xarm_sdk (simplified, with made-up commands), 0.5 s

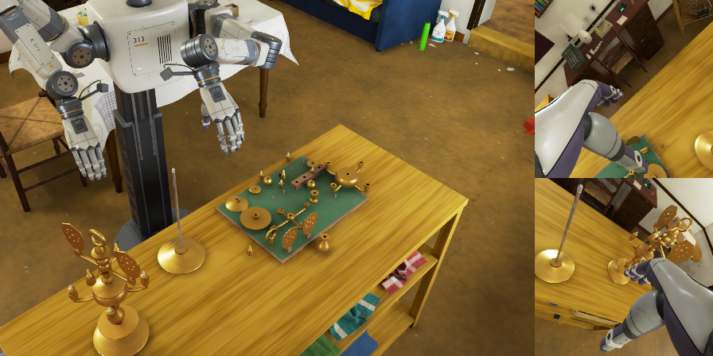R 411 -319 1176, 0 0 -100, 100 0 0, 96, tips 15 -12 123, 21 106 124, 4 106 125, -13 107 122, -28 104 102. L 632 -50 1305, 0 0 -100, -100 0 0, 96, tips 15 12 123, 21 -106 124, 4 -106 125, -13 -107 122, -28 -104 102. Base. Camera 1611 -577 2156, -61 43 -66, 55 84 4
right.set_servo_cartesian([411.3, -318.9, 1175.6, -180.0, 0.0, 90.0])
right.set_gripper_position(850)
right.move_thumb(15.0, -12.0, 123.1)
right.move_index(21.1, 105.6, 124.2)
right.move_middle(4.0, 106.3, 125.3)
right.move_ring(-12.5, 106.7, 121.6)
right.move_little(-28.1, 104.4, 102.2)
left.set_servo_cartesian([631.7, -49.8, 1305.0, 179.9, 0.0, -89.9])
left.set_gripper_position(850)
left.move_thumb(15.1, 12.0, 123.1)
left.move_index(21.1, -105.7, 124.2)
left.move_middle(4.0, -106.2, 125.3)
left.move_ring(-12.5, -106.9, 121.6)
left.move_little(-28.1, -104.4, 102.2)
base.move(0.0, 0.0, 0.0)

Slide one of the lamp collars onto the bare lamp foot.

right.set_servo_cartesian([410.3, -320.1, 1175.7, -180.0, 0.0, 90.0])
left.set_servo_cartesian([630.6, -51.2, 1305.6, 180.0, 0.0, -89.9])
base.move(-9.1, 52.7, -7.5)
